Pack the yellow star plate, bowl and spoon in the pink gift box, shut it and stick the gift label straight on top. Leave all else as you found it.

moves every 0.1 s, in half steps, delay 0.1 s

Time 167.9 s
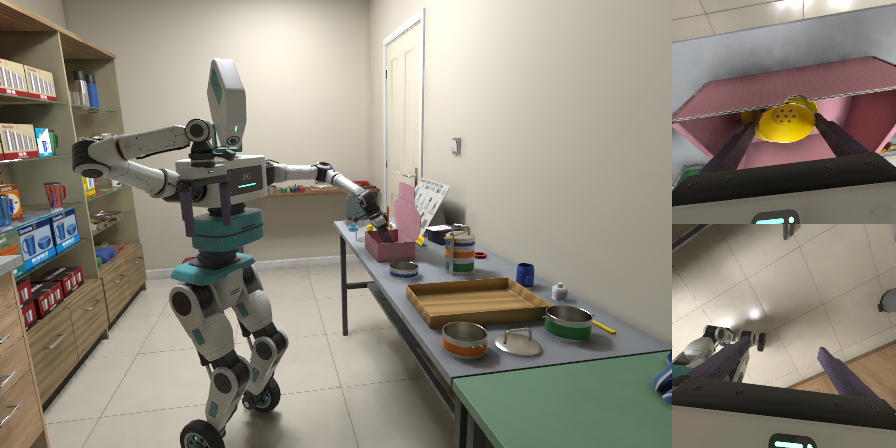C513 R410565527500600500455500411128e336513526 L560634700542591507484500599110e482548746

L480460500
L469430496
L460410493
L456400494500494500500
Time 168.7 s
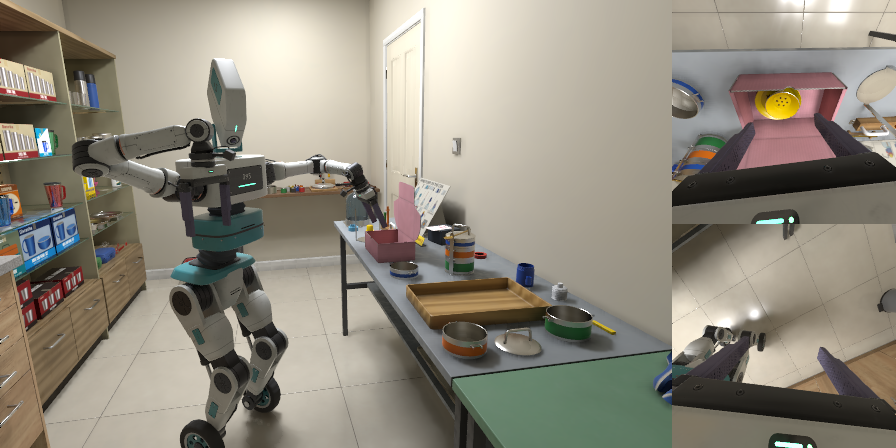C513 R410565527500600500455500411128e336513526 L545600699541590514467501594111e476540753

L462392503500442502500
L470416504500454502500
L478442502502468502500
L488470502502482500500
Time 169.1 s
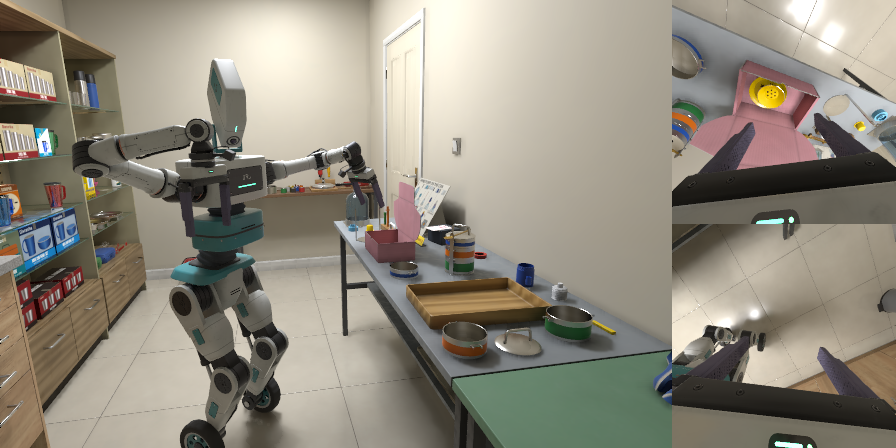C513 R410565527500600500455500411128e337513526 L538580699532591527435500576111e481534747

L498490500500494500500
hold
hold
hold
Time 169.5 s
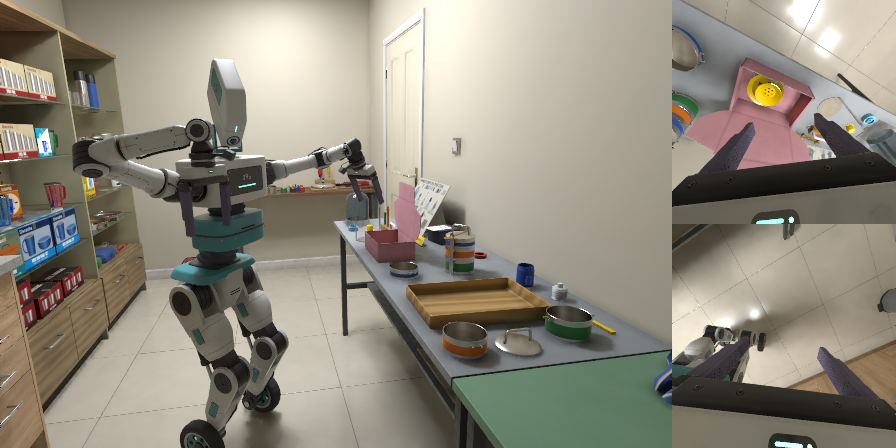C513 R410564527500600500455500411128e336513526 L537577699531591529431500572111e482532745

hold
B502500499
B508500495
B515500490
L502502498 B523500485
